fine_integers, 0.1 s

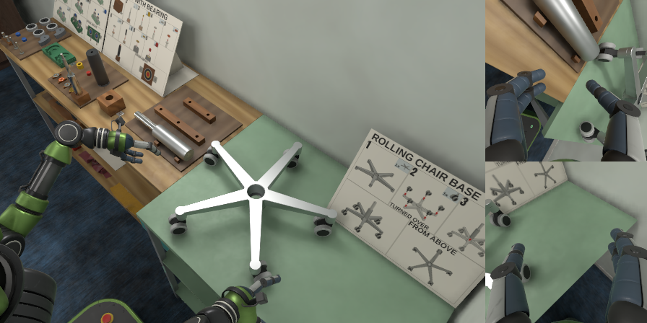R 450 -434 144, 64 -51 -57, -62 -79 0, 126, tips 0 -75 146, 12 74 147, -12 74 147. L 549 197 89, 55 -25 -80, 44 -73 53, 62, tips 0 40 146, 12 -39 146, -12 -39 146. Base. Camera 197 -565 1033, 45 43 -78, 68 -73 -1
45045,-43444,14404,24061,-8279,12523,12610,0,-7485,14559,1151,7366,14673,-1152,7366,14673,54937,19704,8873,24921,8290,6456,6184,0,3988,14568,1152,-3897,14608,-1152,-3914,14612,0,0,0

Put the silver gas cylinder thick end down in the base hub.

45017,-43463,14410,24064,-8288,12523,12610,0,-7483,14560,1151,7360,14675,-1151,7360,14675,56787,22905,9354,24337,10556,5173,6214,0,3982,14573,1151,-3974,14609,-1152,-3949,14615,-11,6,1
